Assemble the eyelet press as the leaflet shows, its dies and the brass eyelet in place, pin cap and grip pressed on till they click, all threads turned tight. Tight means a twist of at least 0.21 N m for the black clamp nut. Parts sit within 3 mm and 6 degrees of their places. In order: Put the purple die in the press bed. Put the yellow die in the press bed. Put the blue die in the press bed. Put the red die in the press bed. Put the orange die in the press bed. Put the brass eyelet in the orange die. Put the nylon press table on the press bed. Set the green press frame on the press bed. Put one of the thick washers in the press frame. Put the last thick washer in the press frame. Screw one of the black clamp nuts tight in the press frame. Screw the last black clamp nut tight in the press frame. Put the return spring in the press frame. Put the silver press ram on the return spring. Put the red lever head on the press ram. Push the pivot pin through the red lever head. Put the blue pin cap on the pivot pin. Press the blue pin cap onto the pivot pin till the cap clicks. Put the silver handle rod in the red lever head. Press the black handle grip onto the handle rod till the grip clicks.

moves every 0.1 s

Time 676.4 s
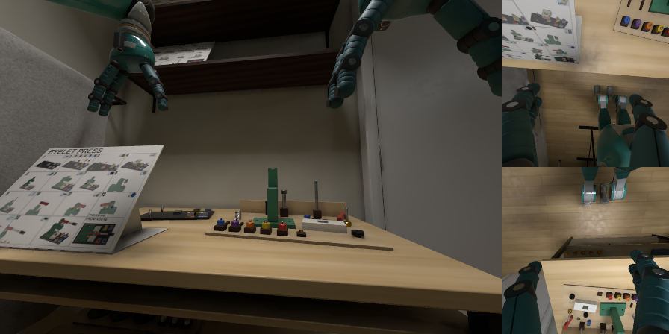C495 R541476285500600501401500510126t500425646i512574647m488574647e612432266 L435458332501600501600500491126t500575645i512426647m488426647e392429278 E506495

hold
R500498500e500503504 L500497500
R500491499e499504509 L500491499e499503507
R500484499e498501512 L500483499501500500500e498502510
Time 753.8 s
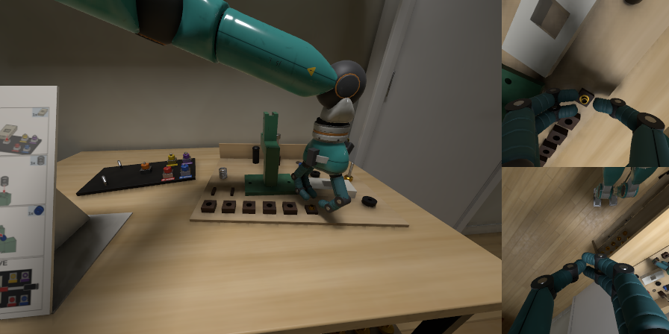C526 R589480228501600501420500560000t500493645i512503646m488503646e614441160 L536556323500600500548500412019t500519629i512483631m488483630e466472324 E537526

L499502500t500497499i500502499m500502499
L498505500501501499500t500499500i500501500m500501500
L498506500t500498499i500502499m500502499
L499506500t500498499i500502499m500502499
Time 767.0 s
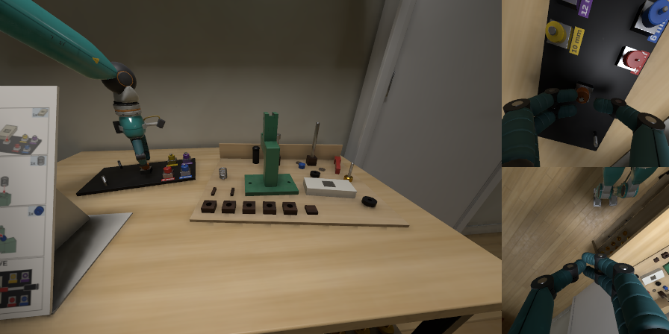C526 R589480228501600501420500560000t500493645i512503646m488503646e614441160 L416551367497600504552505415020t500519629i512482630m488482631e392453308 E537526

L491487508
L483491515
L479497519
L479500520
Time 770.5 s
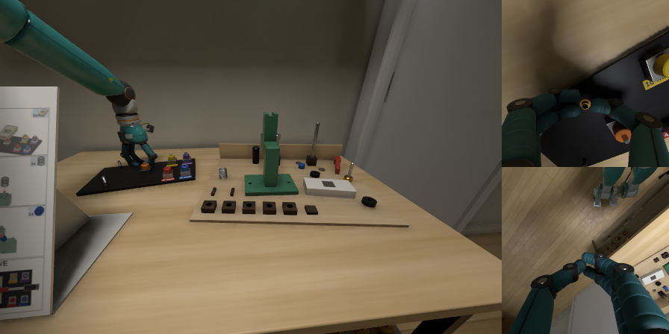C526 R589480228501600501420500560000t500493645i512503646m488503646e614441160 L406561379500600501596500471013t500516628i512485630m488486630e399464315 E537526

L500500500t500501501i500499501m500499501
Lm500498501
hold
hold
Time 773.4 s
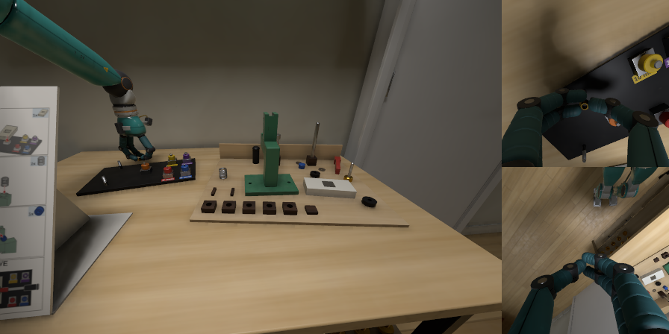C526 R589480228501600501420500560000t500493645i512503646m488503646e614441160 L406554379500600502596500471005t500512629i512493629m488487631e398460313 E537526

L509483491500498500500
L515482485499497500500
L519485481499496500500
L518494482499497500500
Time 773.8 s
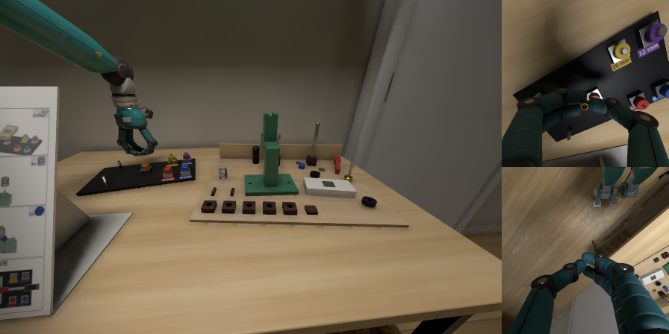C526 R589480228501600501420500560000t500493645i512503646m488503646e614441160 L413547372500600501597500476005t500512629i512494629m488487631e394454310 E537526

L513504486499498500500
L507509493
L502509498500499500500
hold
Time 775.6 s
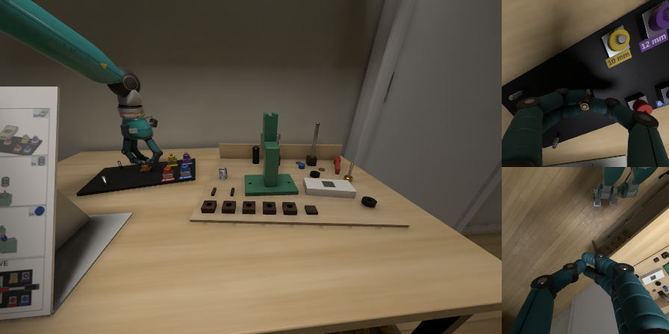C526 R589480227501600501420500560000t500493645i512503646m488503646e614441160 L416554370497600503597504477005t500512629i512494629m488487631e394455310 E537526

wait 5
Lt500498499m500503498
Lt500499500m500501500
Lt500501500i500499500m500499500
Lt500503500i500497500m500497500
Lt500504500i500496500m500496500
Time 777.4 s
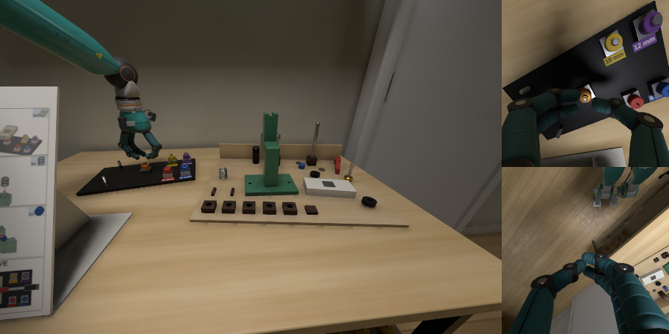C526 R589480228501600501420500560000t500493645i512503646m488503646e614441160 L416548369497600503597504477015t500517629i512485630m488484631e392452308 E537526

L500490500
hold
hold
hold
hold
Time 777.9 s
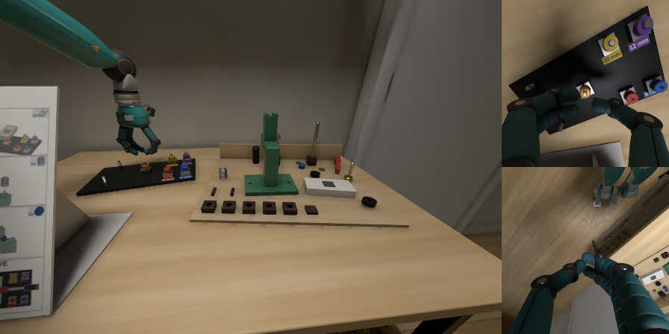C526 R589480228501600501420500560000t500493645i512503646m488503646e614441160 L416546369497600503597504477015t500517629i512485630m488484631e392451307 E537526

L506500494500502500500t500506500i500494500m500495499
L513500485500505500500t500514500i500485500m500486499
L523500474500509500500t500519505i500478508m500479508
L531500466499512500500t500518509i500484508m500485508
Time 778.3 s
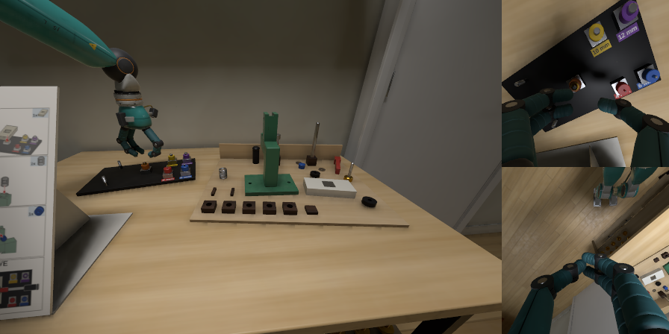C526 R589480228501600501420500560000t500493645i512503646m488503646e614441160 L422546363497600503595504470038t500528631i512473632m488473632e390450306 E537526

L534500461499513500500t500511508m500491507
L535500460499513500500i500495504m500494504
L535500460499513500500
L535500461499514500500
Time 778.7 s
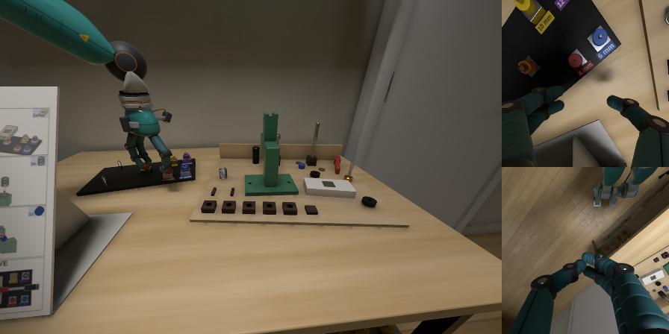C526 R589480228501600501420500560000t500493645i512503646m488503646e614441160 L437546346497600503588504452061t500539639i512461640m488461640e389448304 E537526

L537500463499514499500
L539501465499513499500
L542501469499513500500t500501501e518507517
L546500474499514500500e526509522
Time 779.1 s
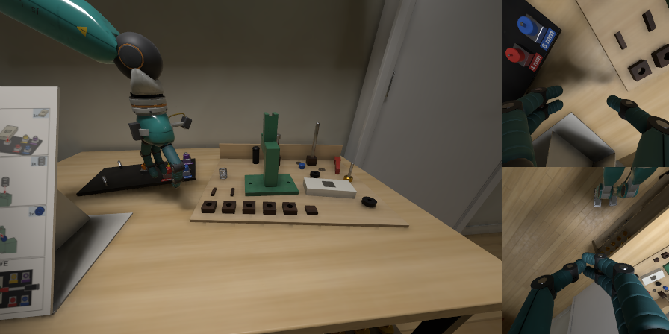C526 R589481227501600501420500560000t500493645i512503646m488503646e614441160 L454546331498600503576503435062t500539639i512461641m488460641e394451309 E537526

L549500479499514500500
L549503483498514500500
L551499489499514499500
L551500489499514500500
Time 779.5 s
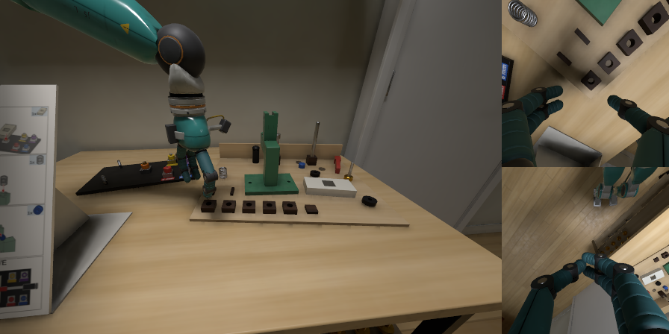C526 R589480228501600501420500560000t500493645i512503646m488503646e614441160 L475546324499600502561502421063t500540640i512461641m488460641e409456319 E537526

L552501489500513500500
L553501490500513499500e548510515
L552501490499513499500
L551500492499514500500
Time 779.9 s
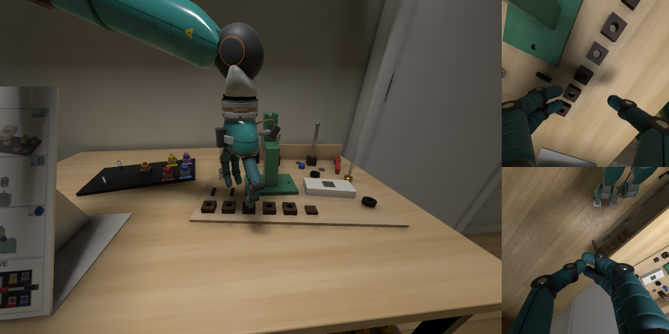C526 R589480227501600501420500560000t500493645i512503646m488503646e614441160 L498546319499600501544502410063t500540640i512461641m488460641e429462326 E537526

L551502494499514500500
L553500500500514499500
L551500508500514499500
L550500516500515499500
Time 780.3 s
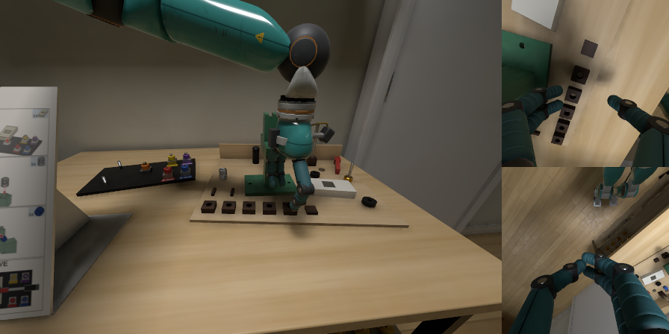C526 R589481228501600501420500560000t500493645i512503646m488503646e614441160 L521547319499600500524501403063t500540640i512461641m488460641e450466327 E537526

L545501524500514499500
L542501530500514499500
L541500534500514499500
L539501535500513499500
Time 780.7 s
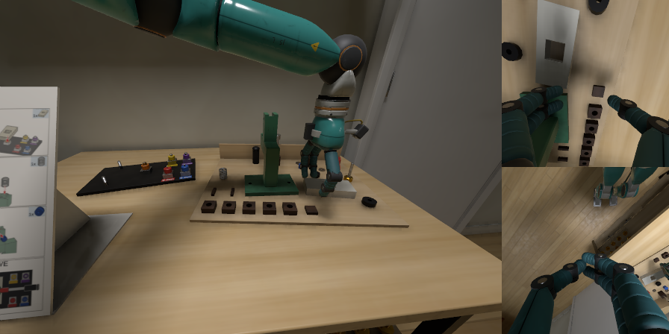C526 R589481228501600501420500560000t500493645i512503646m488503646e614441160 L540547331500600500503500400063t500540640i512461641m488460641e468470323 E537526

L536505533500512499500
L530509528501510499500
L518513517501506499500
L507514508
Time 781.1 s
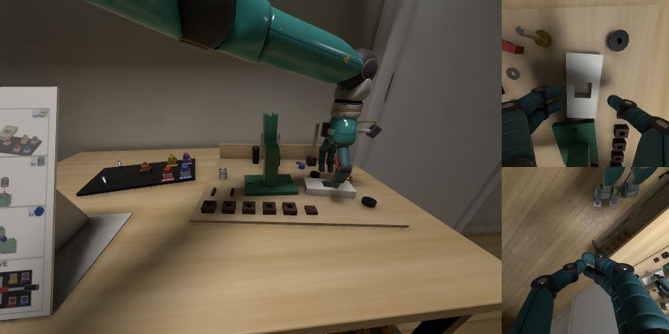C526 R589481228501600501420500560000t500493645i512503646m488503646e614441160 L552550342500600499488499401063t500540640i512461641m488460641e484476316 E537526

L500509503501501500500
hold
L500500500
hold
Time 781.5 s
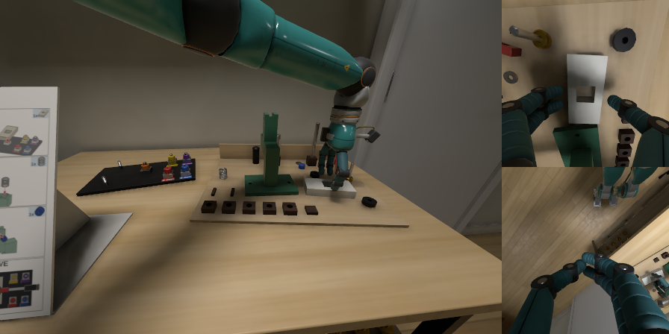C526 R589481228501600501420500560000t500493645i512503646m488503646e614441160 L552552343500600500487500401063t500540640i512461641m488460641e485477315 E537526

hold
hold
L500504500
L500508500501499499500
L500513500
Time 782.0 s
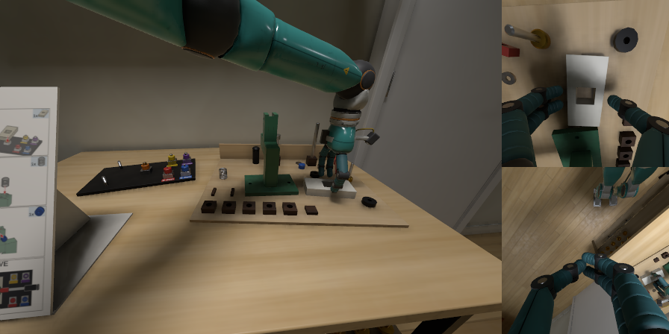C526 R589481228501600501420500560000t500493645i512503646m488503646e614441160 L552554343501600500488500401063t500540640i512461641m488460641e485478315 E537526

L500515500
L500513499
L500508500
hold
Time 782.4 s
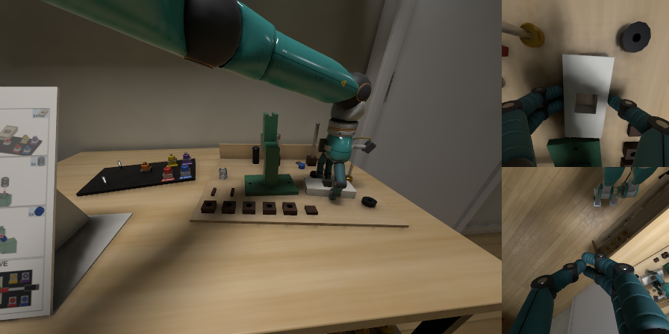C526 R589481228501600501420500560000t500493645i512503646m488503646e614441160 L552559343501600501488501401063t500540640i512461641m488460641e486481314 E537526

hold
L500501500
Lt500496495i500505493m500505493
Lt500495493
Li500504493m500505493
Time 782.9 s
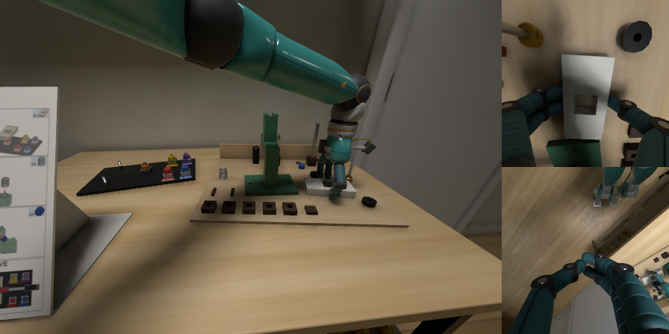C526 R589481228501600501420500560000t500493645i512503646m488503646e614441160 L552560343501600500488501401055t500537636i512465636m488465636e486481314 E537526

Li500504495m500505495
Lt500500504i500502500m500502500
Lt500493504i500506501m500505501
Lt500485500i500509500m500509500
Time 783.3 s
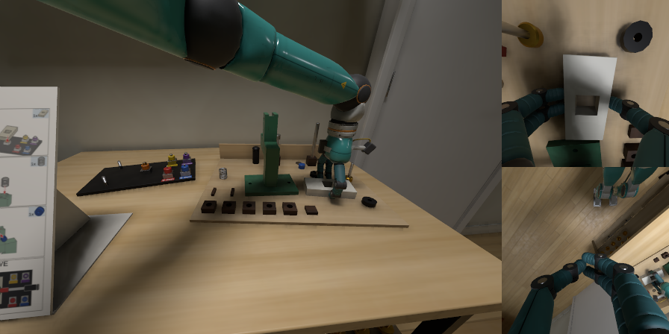C526 R589481228501600501420500560000t500493645i512503646m488503646e614441160 L552560343501600501488501401053t500537637i512467634m488467634e486481314 E537526

Lt500483497i500511498m500511498
Lt500483494i500512494m500512494
Lt500484492
hold
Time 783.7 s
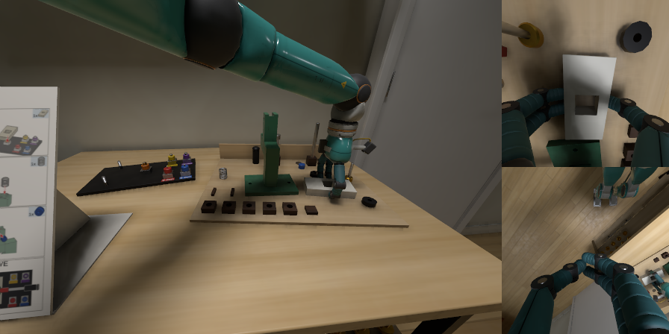C526 R589481228501600501420500560000t500493645i512503646m488503646e614441160 L552559343501600501488501401050t500535637i512468633m488468633e486481314 E537526

Lt500483492m500511496
hold
L499495499i500510497m500510497
L496487497500498500500
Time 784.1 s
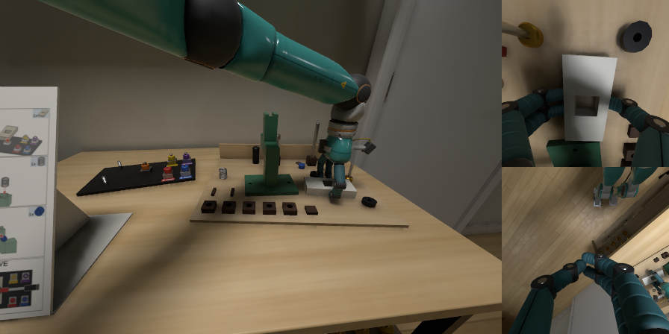C526 R589481228501600501420500560000t500493645i512503646m488503646e614441160 L552559343501600501488501401050t500535635i512468632m488468632e485481314 E537526

L489482490500494500500
L478482480500490500500
L469484473500486500500
L464483468500483500500e458478519
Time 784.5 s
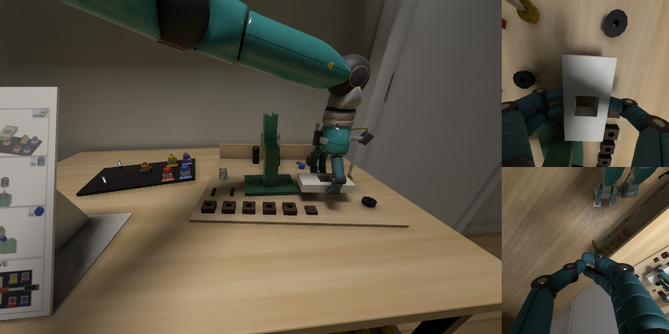C526 R589481228501600501420500560000t500493645i512503646m488503646e614441160 L544552335501600502502502400050t500535635i512468632m488468632e472474322 E537526

L461483466499481500500e459478515
L458483466499481500500
L457484470499481501500
L455488477499480501500
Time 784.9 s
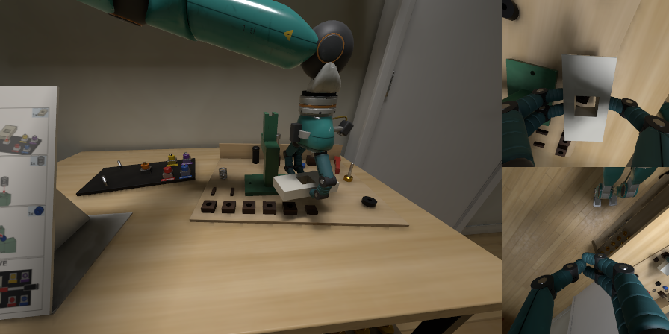C526 R589480228501600501420500560000t500493645i512503646m488503646e614441160 L526544321502600502529502404050t500535635i512468632m488468632e454465327 E537526

L453490485499480501500
L450493494499480501500
L447496500499481500500
L446499506499481500500
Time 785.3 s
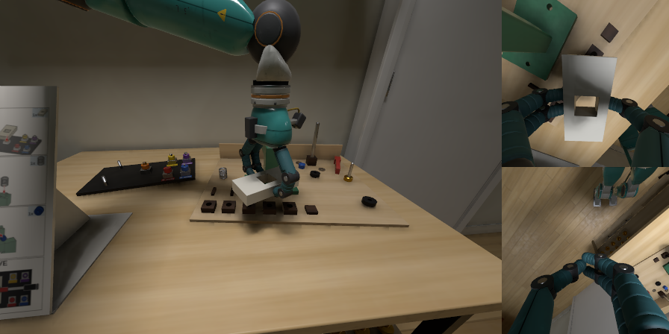C526 R589480228500600501420500560000t500493645i512503646m488503646e614441160 L505541317501600502556501417050t500535635i512468632m488468632e434460327 E537526

L445500509499481501500e448487489
L445500510499481501500e450486485
L445499510500481501500e451486481
L446499510500481500500
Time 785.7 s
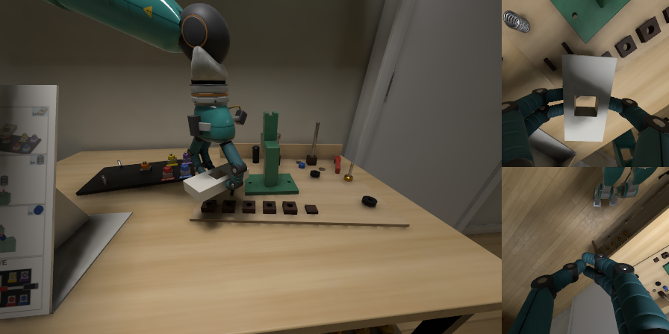C526 R589480228500600501420500560000t500493645i512503646m488503646e614441160 L481541321500600501577500436050t500535635i512468632m488468632e412455320 E537526

L446499511500481500500
L446500514499481501500
L448500518499481501500t500483493i500510498m500510498
L452500523500481501500
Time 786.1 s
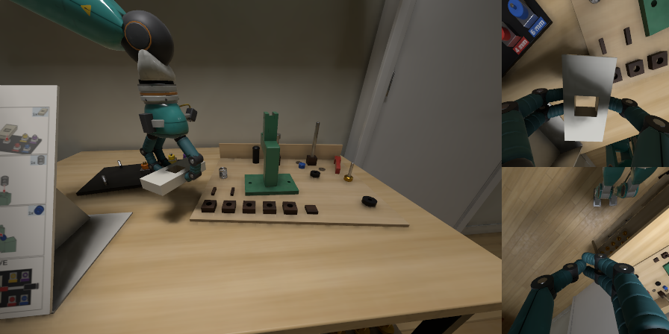C526 R589480228501600501420500560000t500493645i512503646m488503646e614441160 L458541328500600501592500461050t500535635i512468632m488467632e394449309 E537526

L455500528500481501500
L458500534500481500500
L460500538500481500500
L461499541501481501500
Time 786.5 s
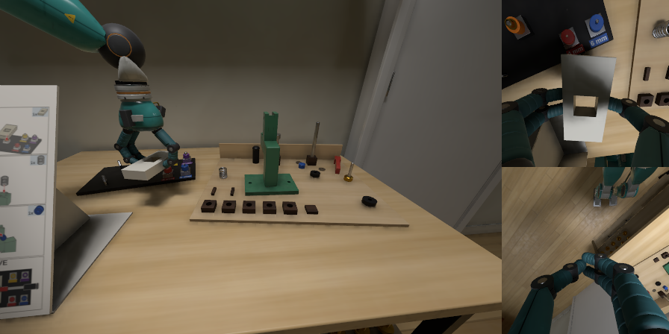C526 R589480228501600501420500560000t500493645i512503646m488503646e614441160 L439541342500600500599500489050t500534634i512467633m488467633e387446302 E537526

L463499542501481501500
L464500541500481500500
L465501540500482500500
L467505537501484501500
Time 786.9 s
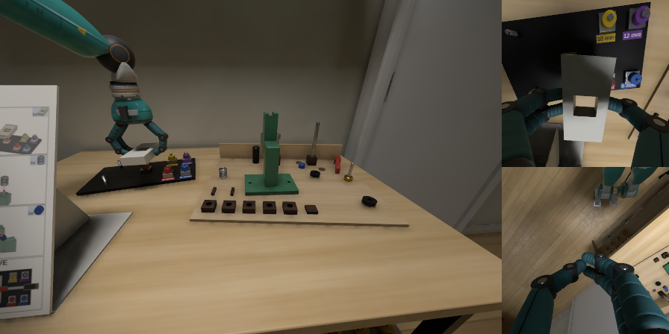C526 R589480228501600501420500560000t500493645i512503646m488503646e614441160 L423541359500600500599500517050t500534634i512467633m488467633e388448303 E537526

L473510530501487501500
L484514518501492501500e509508510
L494513507e507503507
L500507501e503501503
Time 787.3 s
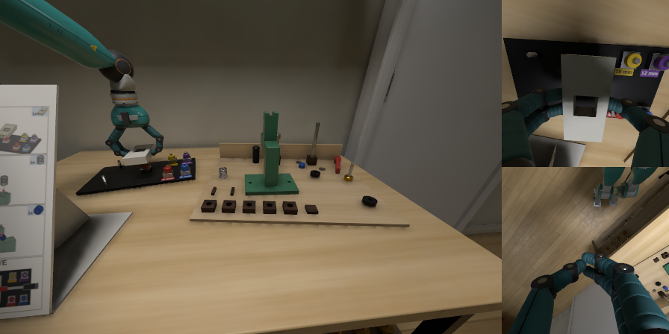C526 R589480228501600501420500560000t500493645i512503646m488503646e614441160 L415547368499600500596501530050t500534634i512467633m488467633e392451307 E537526

L499502500500500500500
hold
hold
hold
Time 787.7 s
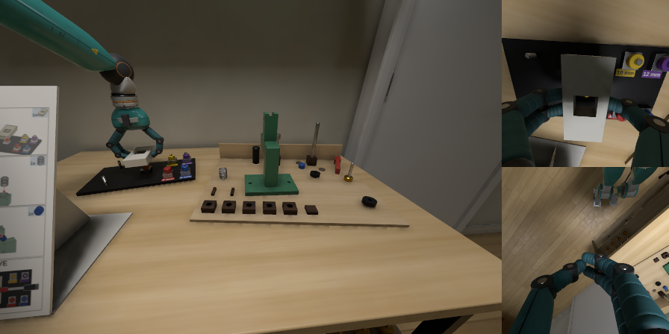C526 R589480228501600501420500560000t500493645i512503646m488503646e614441160 L415547368499600500596501530050t500534634i512467633m488467633e392452308 E537526

hold
L501500500501500500500
L501503500501499500500
L501505500501499501500
L501506500
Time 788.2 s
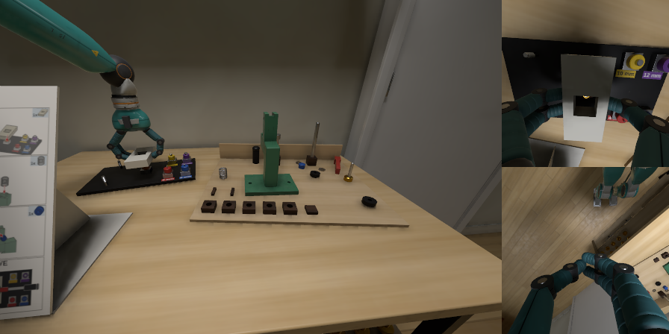C526 R589480228501600501420500560000t500493645i512503646m488503646e614441160 L415549368498600502595501530050t500534634i512467633m488467633e392452308 E537526

L501505500
L500505500
L500506499
L500506499
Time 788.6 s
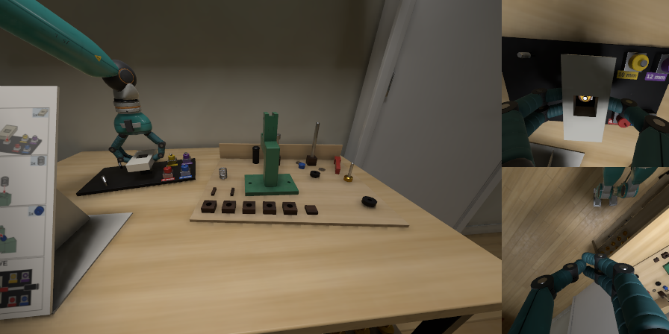C526 R589480228501600501420500560000t500493645i512503646m488503646e614441160 L416551368498600502595501530050t500534634i512467633m488467633e393453309 E537526

L500505500
L500505500
L500505500
L500505500
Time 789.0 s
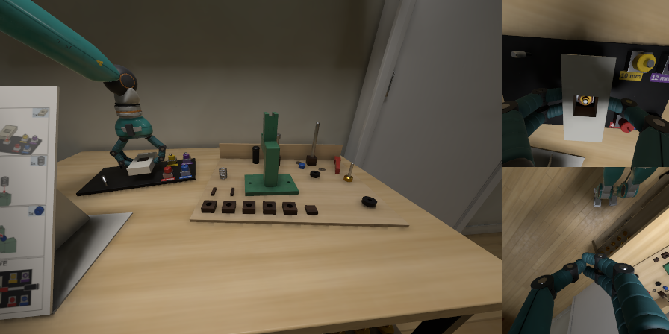C526 R589480228501600501420500560000t500493645i512503646m488503646e614441160 L416554368498600502595501530050t500534634i512467633m488467633e393454309 E537526

L500505500
L500506500
L500506500
L500505500
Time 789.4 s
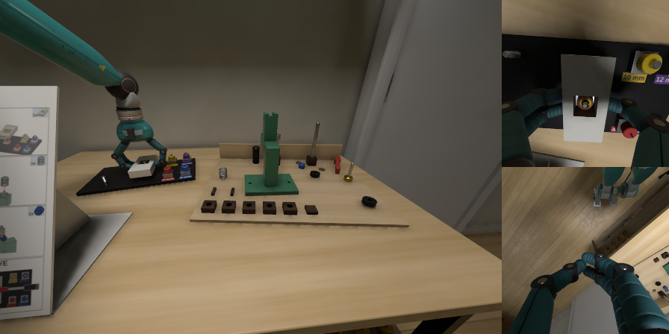C526 R589480228501600501420500560000t500493645i512503646m488503646e614441160 L416556368498600502595501531050t500534634i512467633m488467633e394455310 E537526

L500500500
hold
hold
L500499500
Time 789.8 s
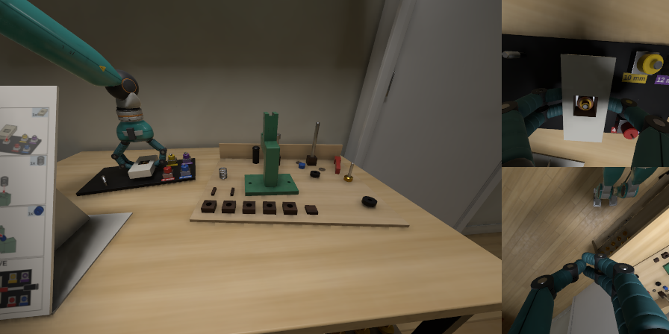C526 R589480228501600501420500560000t500493645i512503646m488503646e614441160 L416556368498600502595501530050t500534634i512467633m488466633e394455310 E537526

hold
hold
hold
L501500501
L501500501499500500500
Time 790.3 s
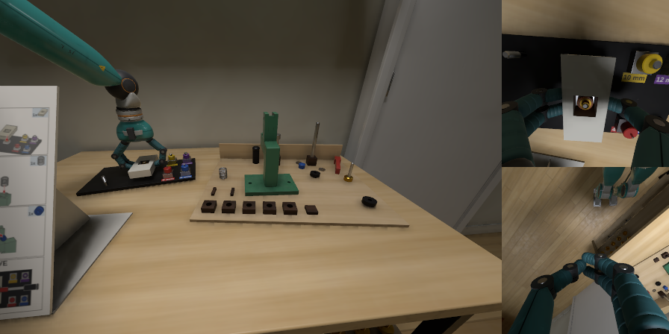C526 R589480228501600501420500560000t500493645i512503646m488503646e614441160 L416556368498600502595501530050t500534634i512466633m488466633e394455310 E537526

L501500500
L501500499
L500500499
L499500500
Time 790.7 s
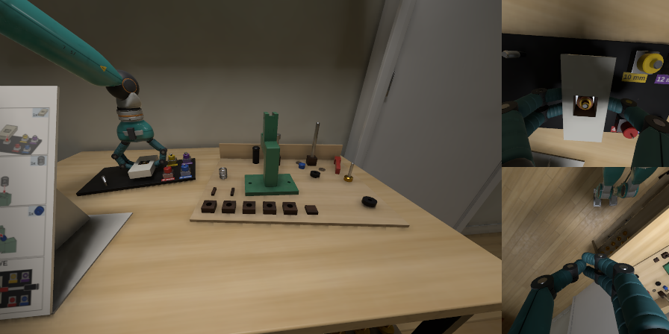C526 R589480228501600501420500560000t500493645i512503646m488503646e614441160 L416556368498600501595501530050t500534634i512466633m488466633e394455310 E537526

hold
L499500501
L500500501
L501500501
hold
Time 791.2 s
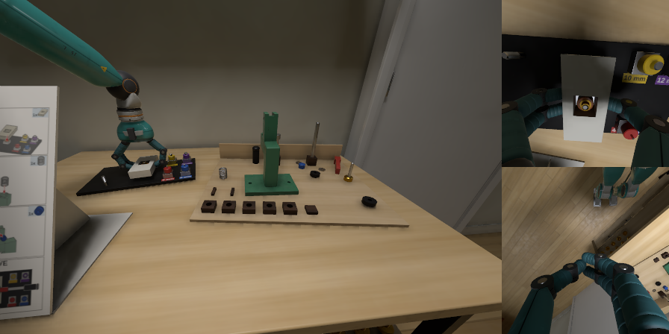C526 R589480228501600501420500560000t500493645i512503646m488503646e614441160 L416556368498600501595501530050t500534634i512466633m488466633e394456310 E537526

L501500500
hold
L500501500
L500503500
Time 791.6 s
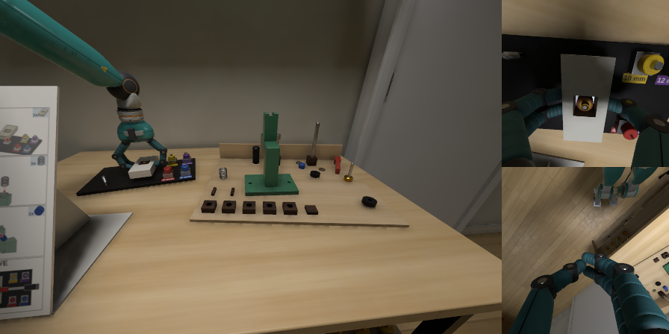C526 R589480228501600501420500560000t500493645i512503646m488503646e614441160 L416556368498600501595501530050t500534634i512466633m488466633e394456310 E537526

L500505500
L500506500
L500506500
L500505500
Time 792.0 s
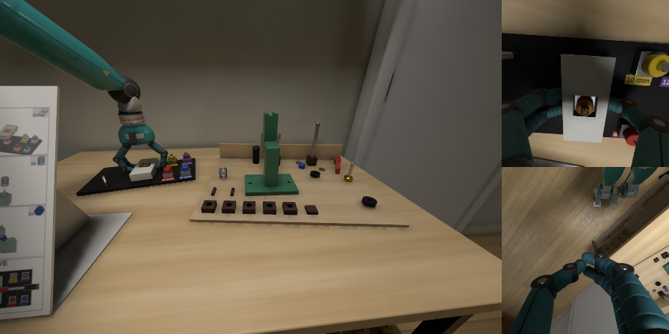C526 R589480228501600501420500560000t500493645i512503646m488503646e614441160 L416559368498600501595501530050t500534634i512466633m488466633e395457311 E537526

L500503500
hold
hold
L500500500
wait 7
Lt500489497i500509499m500509499
Lt500496499i500503500m500503500
Lt500501501i500499501m500499501
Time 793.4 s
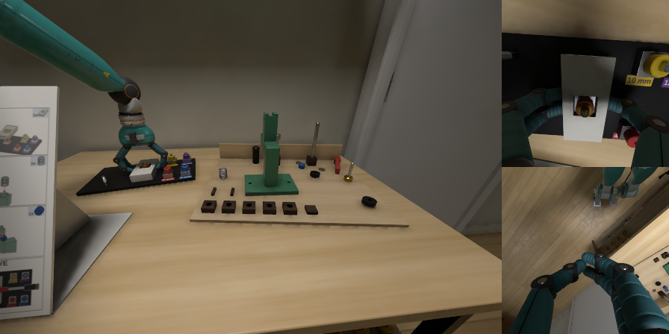C526 R589480228501600501420500560000t500493645i512503646m488503646e614441160 L416559368498600501595502530053t500535635i512465634m488465634e395457311 E537526

Lt500501502i500498503m500498503
Lt500503505i500497505m500497505
Lt500502504i500498505
Li500499503m500499503
hold
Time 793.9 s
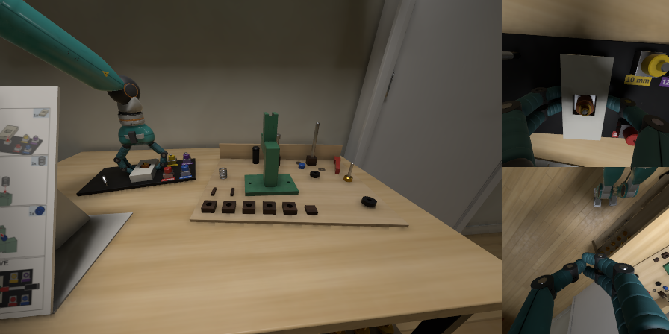C526 R589480228501600501420500560000t500493645i512503646m488503646e614441160 L416559368499600501595501530055t500534638i512462639m488462639e395457311 E537526

Lt500505503i500498503m500498503
Lt500506502
L500502499
L500499499t500506500
